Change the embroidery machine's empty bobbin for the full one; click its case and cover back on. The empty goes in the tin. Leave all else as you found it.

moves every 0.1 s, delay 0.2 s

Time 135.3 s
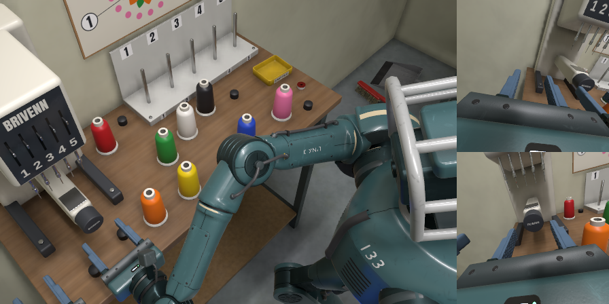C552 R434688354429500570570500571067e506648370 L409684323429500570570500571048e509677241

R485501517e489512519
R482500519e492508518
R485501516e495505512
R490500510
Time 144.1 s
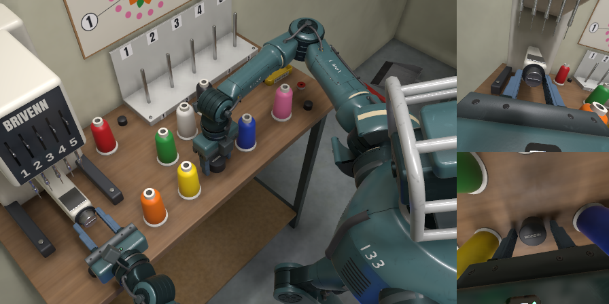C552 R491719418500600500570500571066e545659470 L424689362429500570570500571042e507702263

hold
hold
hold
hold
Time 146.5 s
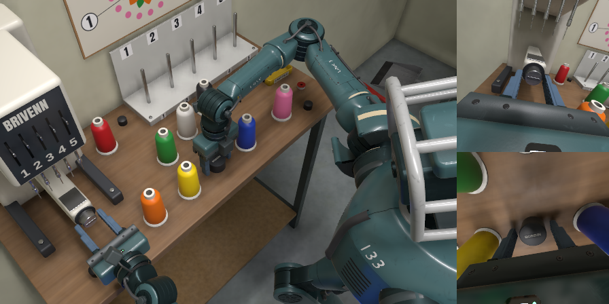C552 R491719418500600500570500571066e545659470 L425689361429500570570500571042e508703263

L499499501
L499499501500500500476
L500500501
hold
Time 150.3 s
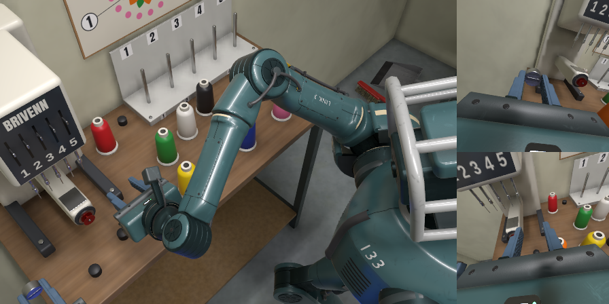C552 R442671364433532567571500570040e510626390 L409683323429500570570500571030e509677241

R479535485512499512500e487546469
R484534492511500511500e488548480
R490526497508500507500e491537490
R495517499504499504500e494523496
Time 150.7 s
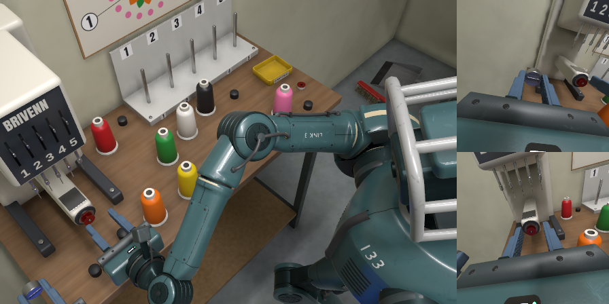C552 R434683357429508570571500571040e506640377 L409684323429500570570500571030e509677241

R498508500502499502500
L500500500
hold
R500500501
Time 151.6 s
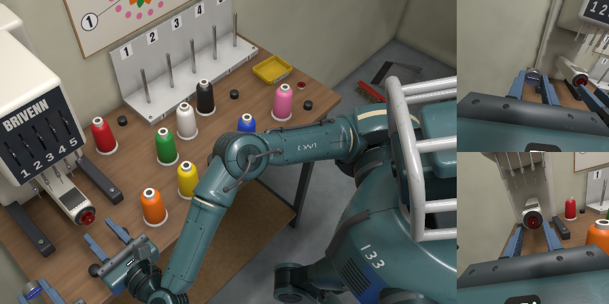C552 R431689357429500570570500571040e503651375 L409683323429500570570500571030e509677241

R489500511e495507510
R493500506
R497499502
hold
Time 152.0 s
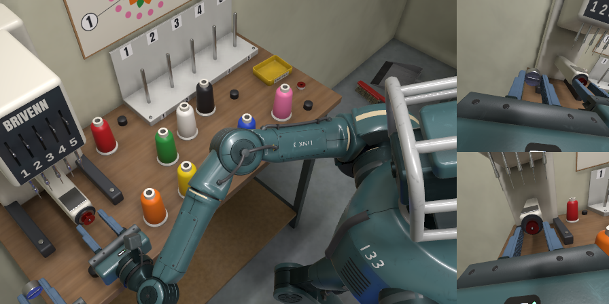C552 R426689362429500570570500571040e501653379 L409684323429500570570500571030e509677241

R500500500500500500482
R500500500
hold
hold
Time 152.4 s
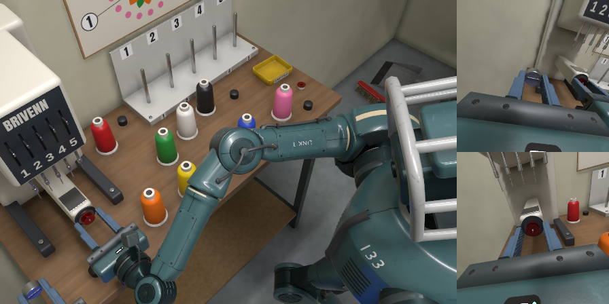C552 R426689363429500570570500571036e501653379 L409683323429500570570500571030e509677241

hold
hold
R502500498500500500497
R505500495500500500497
R510500490500500500497
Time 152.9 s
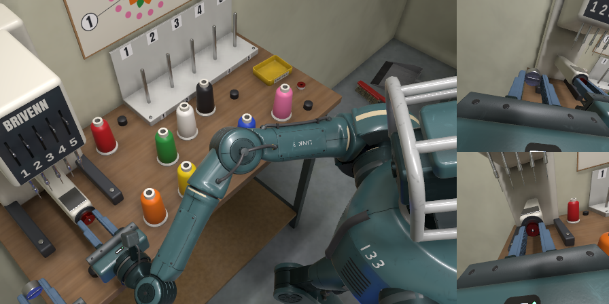C552 R426689363429500570570500571025e501653379 L409683323429500570570500571030e509677241

R515499489499500500497
R525495501496502498500
R534492518492503495500
R537490536489503493500e503462543
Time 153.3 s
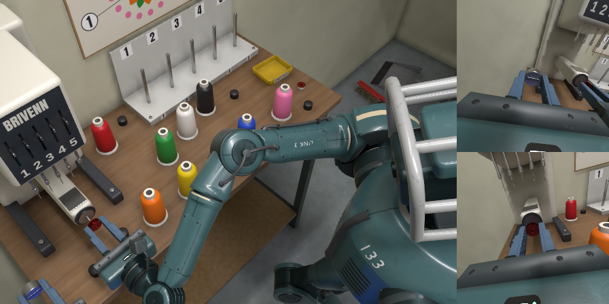C552 R431689359429501570570501571025e502652378 L409683323429500570570500571030e509677241

R538491549486504492500e510453548
R538494556485505491500e516455553
R539497559485506491500e521461558
R538500560485506491500e525473564
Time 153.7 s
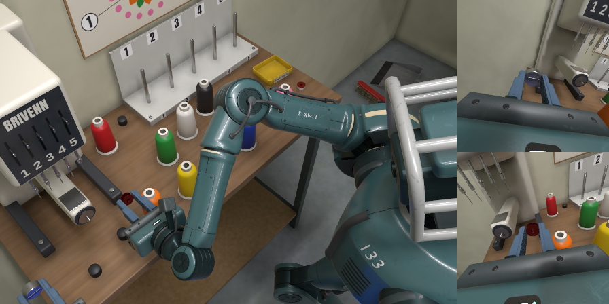C552 R447685375433521572574505567025e504637394 L409683323429500570570500571030e509677241

R537500559485506491500
R537500559485505491500
R537500559485505491500
R537501558486505491500
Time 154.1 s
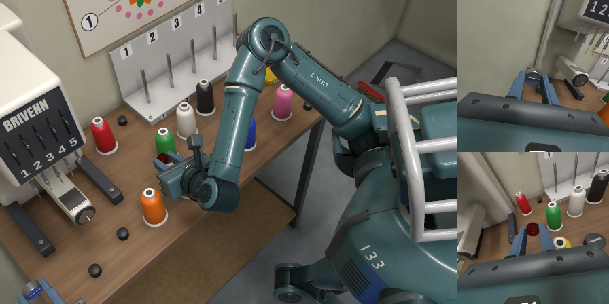C552 R465684403444547568580510559025e518624429 L409683323429500570570500571030e509677241

R535502557486505491500e552522571
R535502557486505491500
R536502558486505491500
R537503557486505491500
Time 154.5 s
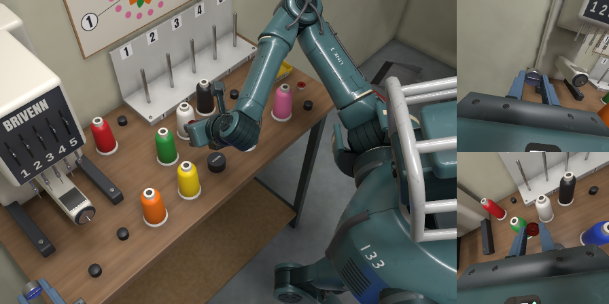C552 R479684425454565560584511553025e535628453 L409683323429500570570500571030e509677241

R536503556486505491500
R535504555486505491500
R535504555486505492500
R532504550488504493500
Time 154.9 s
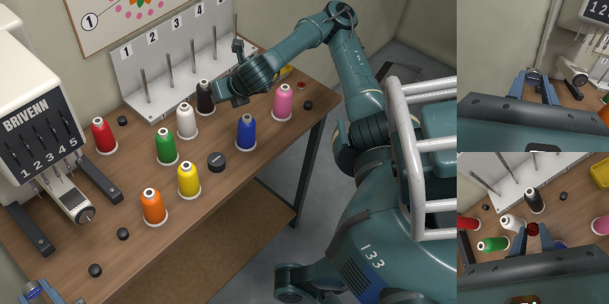C552 R495685449467582547589511545025e562651474 L409683323429500570570500571030e509677241

R528503544490503493500e526534499
R525503541490504493500e524516498
R528504544489504492500e528506498
R531505549488504492500e528501497
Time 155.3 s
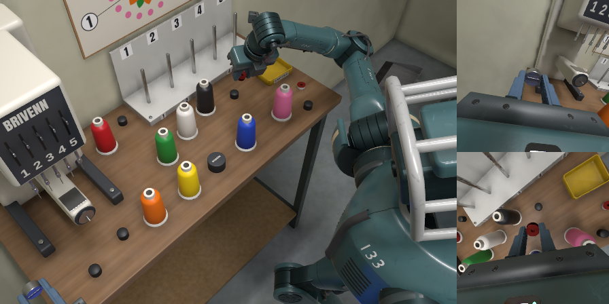C552 R508687469478592532592509538025e578674476 L409683323429500570570500571030e509677241

R533506551488504492500e523495497
R532507551488504492500e520493497
R530511547488504492500e513492498
R526513541489504493500e507492499
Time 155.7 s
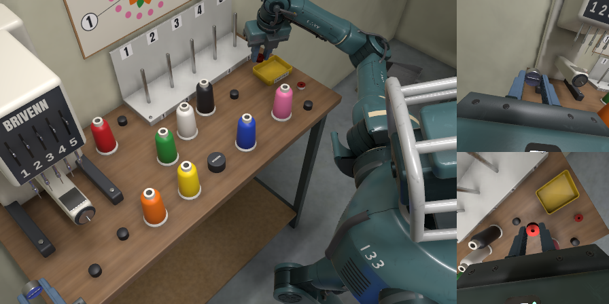C552 R521689489490598515595505532025e589675475 L409683323429500570570500571030e509677241

R518512530492503495500e503492500
R511509518496502497500e502493500
R505505508e501497500
Re501498500
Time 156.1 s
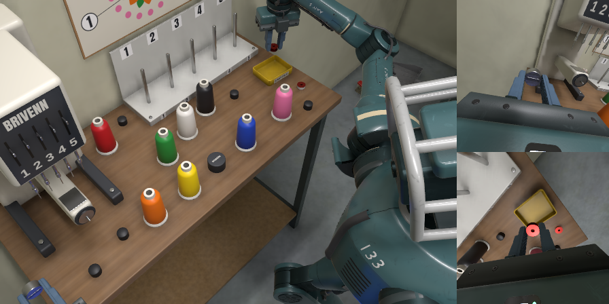C552 R532694505500600500597500526025e593670475 L409683323429500570570500571030e509677241

hold
hold
R499506500
R499514501
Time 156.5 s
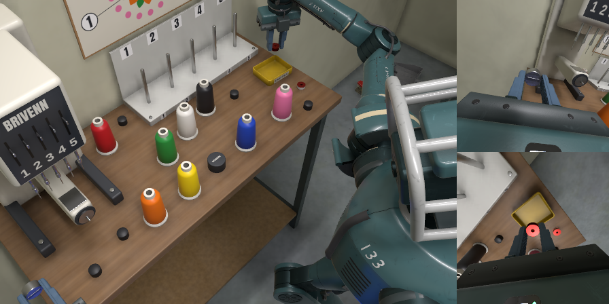C552 R532695506500600500597500526025e594670474 L409683323429500570570500571030e509677241

R500526501e510496498
R500535501e511497497
R500538501
R500534500
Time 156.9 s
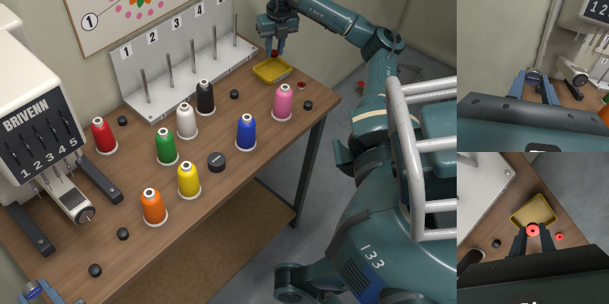C552 R532703506500600500597500526025e596669474 L409683323429500570570500571030e509677241

R500526500
R500517500
R500510500
R500505500500500500513
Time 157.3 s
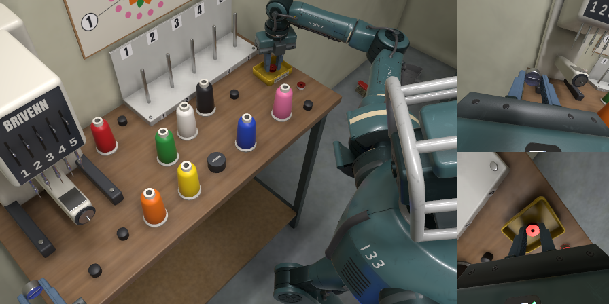C552 R532716506500600500597500526025e599669473 L409683323429500570570500571030e509677241

hold
hold
hold
hold
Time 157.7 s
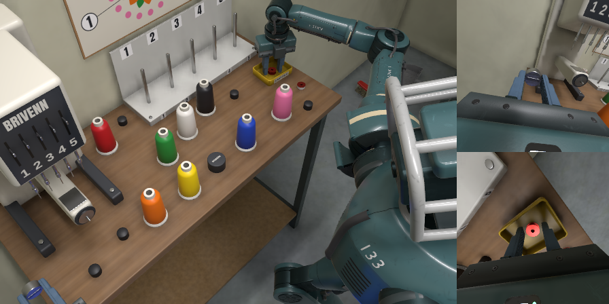C552 R532718506500600500597500526038e599669473 L409683323429500570570500571030e509677241

hold
R500499500
R500494500
R500486500
R500474500
R504465497499499500504
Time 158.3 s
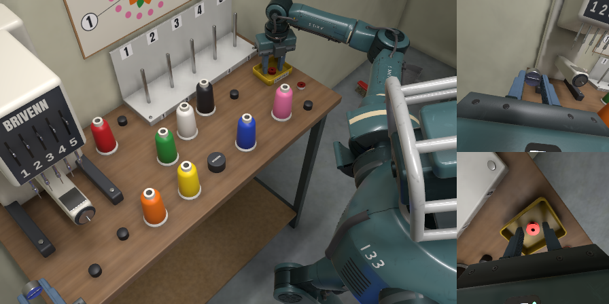C552 R532716506500600500597500526038e599669473 L409683323429500570570500571030e509677241

R521468484499495500500e519495494
R539478472500491500500e542485483 Le500499500
R545495469501490500500e552477475
R539509471500491500500e544478474
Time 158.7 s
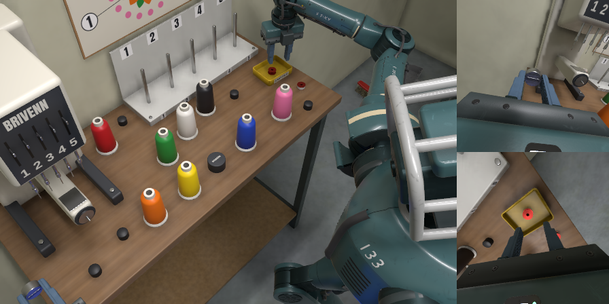C552 R538703502500600500595501531042e601668472 L409683323429500570570500571030e509677241

R526514480499493500500
R515514489499496500500
R506509495
hold
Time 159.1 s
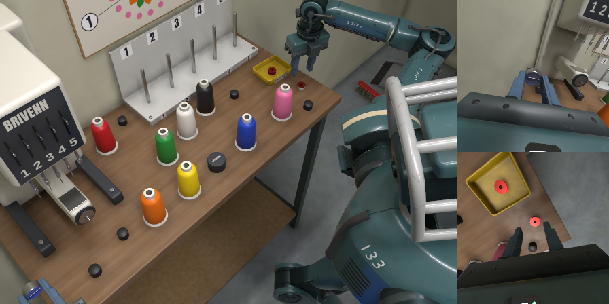C552 R552707491499600500591501542042e621660461 L409683323429500570570500571030e509677241

hold
hold
R500507500
R500515501
R500521501
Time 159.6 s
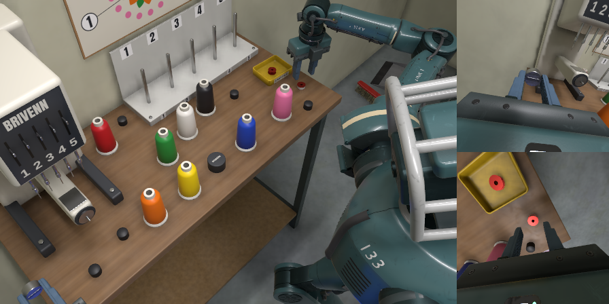C552 R553708491499600500591501542042e622660461 L409683323429500570570500571030e509677241

R500524500
R500519500
R500511500
R500505500
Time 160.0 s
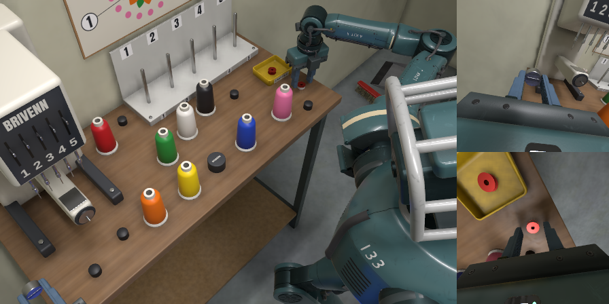C552 R553718491500600500591501542042e622661461 L409683323429500570570500571030e509677241

hold
hold
R500499501500500500480
hold
R500500500
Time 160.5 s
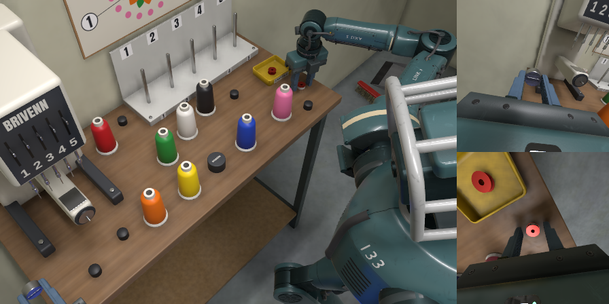C552 R553719491500600500591501542042e622661461 L409683323429500570570500571030e509677241

hold
hold
hold
hold
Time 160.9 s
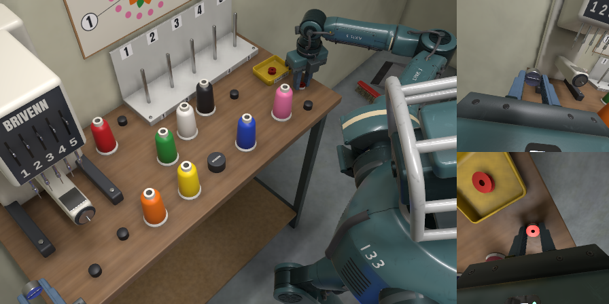C552 R553719491500600500591501542024e622661461 L409683323429500570570500571030e509677241

hold
R500495500e500502500
R499488500501500500500e500501500
R495477500502499501500e497501502
R488468498503499502500
R475465493506499504500
R464465486509498506500
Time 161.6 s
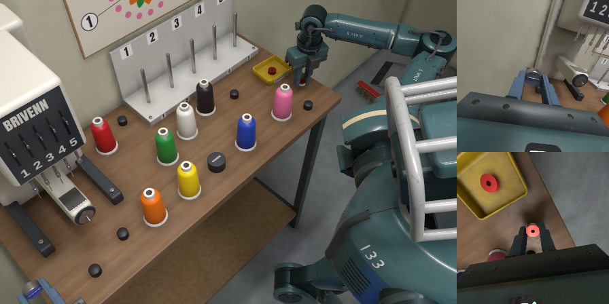C552 R552714491499600501590500543024e622661461 L409683323429500570570500571030e509677241

R456471475511497508500
R452477466513497509500e476504515
R452483461513498510500
R454486457512498510500
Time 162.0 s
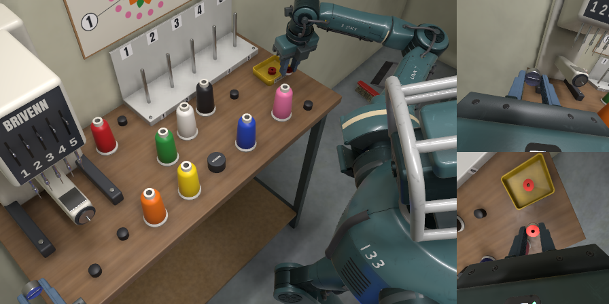C552 R538699485491599513589502546024e615660465 L409683323429500570570500571030e509677241

R455489454512497509500
R455491453513497509500
R456493452512497509500
R459493453511497509500
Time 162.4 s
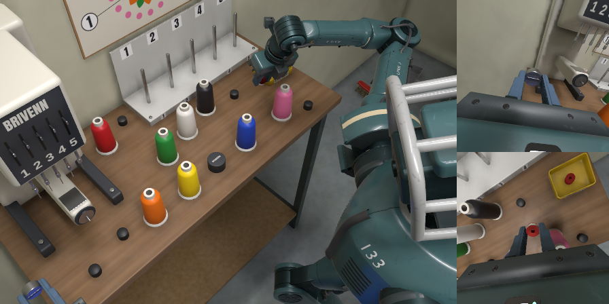C552 R517693467476592532587505550024e599661473 L409683323429500570570500571030e509677241

R468495463509498508500
R479497475506499505500
R484498481505499503500
R484498482504499503500e468500493 Le500501500
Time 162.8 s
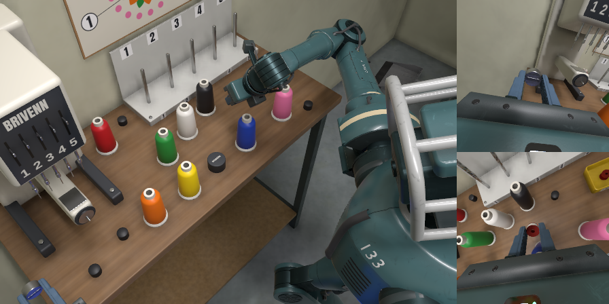C552 R500690448464581546584507554024e568666476 L409684323429500570570500571030e509677241

R484498481504499504500e473490493 Le500502500
R482497477506498505500e469481489
R476497470508498505500e459474484
R472497466509498506500e454469476
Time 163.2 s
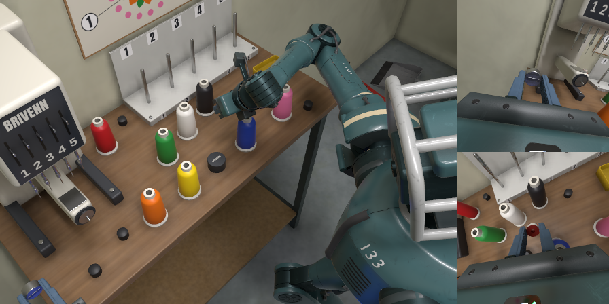C552 R493689440459576551583508556024e554666474 L409683323429500570570500571030e509677241

R469497460510498507500e449466466
R464496453511497508500e445464454
R461497448512497508500e446462441
R460498446513497509500e453460431
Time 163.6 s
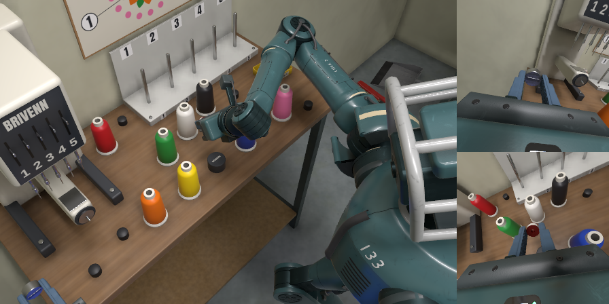C552 R481687425451564559580507559024e534653463 L409683323429500570570500571030e509678241

R462498446513497509500e463460423
R462499446512496509500e474464418
R462499446512496509500e481477416
R462500445512497509500e483498422
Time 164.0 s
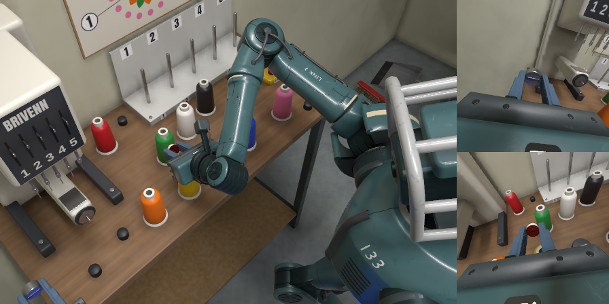C552 R464686403442545568577506563024e513636434 L409683323429500570570500571030e509678241

R463502444512497509500
R464504444513496508500
R466505446512496508500
R468507452511497507500e496536448
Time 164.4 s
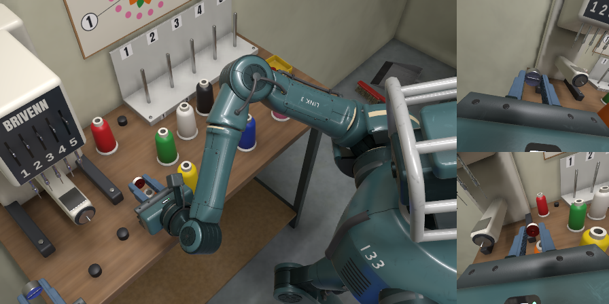C552 R445686377433519572574504567024e504636393 L409683323429500570570500571030e509678241

R473508466508497505500e497534464
R478508482506498503500e497529481
R485505495e497518495
R491504502501499500500e497509503
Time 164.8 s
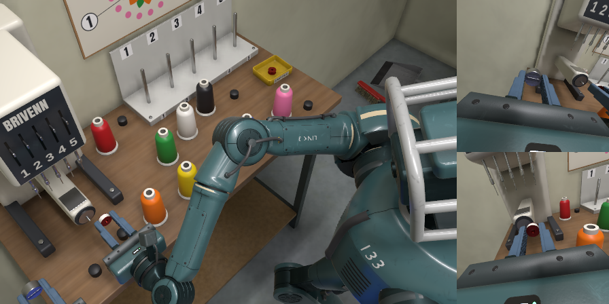C552 R434687360430503571571501570024e503647378 L409683323429500570570500571030e509678241

R495502504e498503506
Re499501504
hold
hold
